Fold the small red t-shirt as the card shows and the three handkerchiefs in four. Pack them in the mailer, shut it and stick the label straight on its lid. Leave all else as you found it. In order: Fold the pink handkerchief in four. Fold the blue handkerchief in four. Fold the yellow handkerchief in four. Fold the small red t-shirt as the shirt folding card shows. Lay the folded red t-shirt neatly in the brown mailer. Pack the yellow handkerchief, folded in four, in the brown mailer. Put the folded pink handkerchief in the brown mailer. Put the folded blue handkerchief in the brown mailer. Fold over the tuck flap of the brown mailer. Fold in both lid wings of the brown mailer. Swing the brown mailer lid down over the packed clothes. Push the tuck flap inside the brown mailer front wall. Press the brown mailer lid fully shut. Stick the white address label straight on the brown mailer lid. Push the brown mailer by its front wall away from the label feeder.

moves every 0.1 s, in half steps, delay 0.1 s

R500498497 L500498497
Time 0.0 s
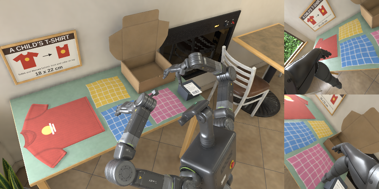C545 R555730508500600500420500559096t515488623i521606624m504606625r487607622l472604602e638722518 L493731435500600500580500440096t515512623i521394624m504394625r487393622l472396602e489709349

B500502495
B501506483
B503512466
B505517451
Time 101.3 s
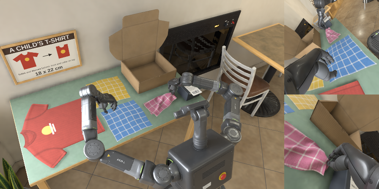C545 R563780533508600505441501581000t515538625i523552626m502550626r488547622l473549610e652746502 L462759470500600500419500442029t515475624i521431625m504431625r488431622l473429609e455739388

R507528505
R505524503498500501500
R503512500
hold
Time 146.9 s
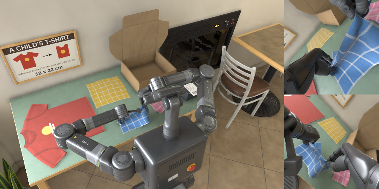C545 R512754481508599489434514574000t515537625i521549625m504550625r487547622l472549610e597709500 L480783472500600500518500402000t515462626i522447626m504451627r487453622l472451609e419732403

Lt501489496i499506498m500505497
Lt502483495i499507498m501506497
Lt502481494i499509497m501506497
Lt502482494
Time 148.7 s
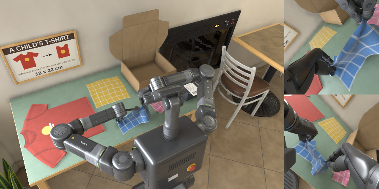C545 R512754481508599488434514574000t515537625i521549625m504550625r487547622l472549610e597709500 L477776467502600497523496403000t515461626i521448626m504451627r487453622l472451609e416727398

L490458477495494497500
L492456478495494497500
L496456480495494497500
L498454483493494498500
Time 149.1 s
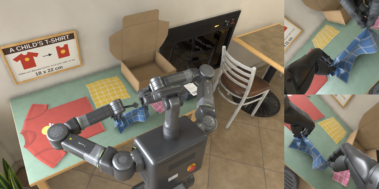C545 R512754481508599488434514574000t515537625i521549625m504550625r487547622l472549610e597709500 L475767462505600493527492404000t515461626i521448626m504451627r487453622l472451609e415722396

L501456486493496498500
L501458489496496498500
L499464490497496500500e502474499
L501468492497496500500
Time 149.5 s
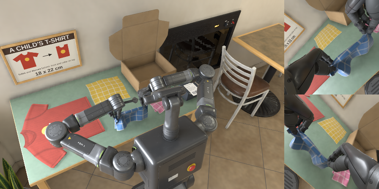C545 R512754481508599488434514574000t515537625i521549625m504550625r487547622l472549610e597709500 L475758460506599490530488405000t515461626i521448626m504451627r487453622l472451609e415716395

L502472493
L502484496499498498500
hold
L502498499
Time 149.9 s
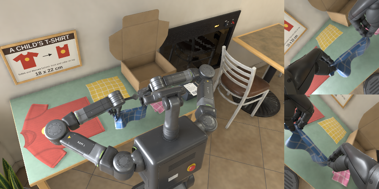C545 R512754481508599489434514574000t515537625i521549625m504550625r487547622l472549610e597709500 L475754459507599488532487406000t515461626i521448626m504451627r487453622l472451609e416714396

L502498499
hold
hold
hold
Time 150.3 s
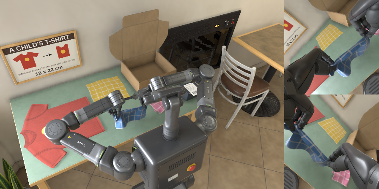C545 R512754481508599489434514574000t515537625i521549625m504550625r487547622l472549610e597709500 L475754459507599488532487406000t515461626i521448626m504451627r487453622l472451609e416714396

hold
hold
R498506504497500500500 L497506503496500498500
R495514507493500498500 L494514508495500497500
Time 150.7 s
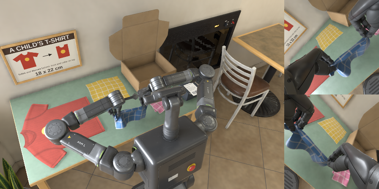C545 R512755481508599488434514574000t515537625i521549625m504550625r487547622l472549610e597710500 L475754459507599487532486406000t515461626i521448626m504451627r487453622l472451609e416715396

R494518511492500497500 L492520512493502495500
R492520512492500497500 L491520514493502495500
R490522516492500497500 L491522514490500495500
R489524518490500495500 L490522516490500495500
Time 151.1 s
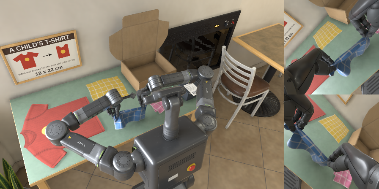C545 R510760484511598481435521573000t515537625i521549625m504550625r487547622l472549610e596713500 L473759462511598481530479407000t515461626i521448626m504451627r487453622l472451609e416718397

R490526519492500494500 L489524520490500495500
R487526522493500495500 L487526522493500495500
R486526523492500497500e486510502 L486528523493500495500
R484526524492500497500 L484528524493500495500
